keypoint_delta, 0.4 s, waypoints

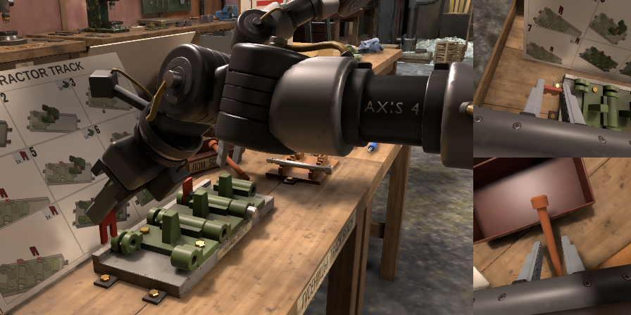R -16 347 999, -19 95 26, 81 0 58, 30. L -153 245 534, -60 74 30, 45 0 89, 25. Base. Camera 380, 0 33 95, 100 0 0

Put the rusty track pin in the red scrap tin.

R501500500523500518474501483 L500500500493500486506500513 B500500500
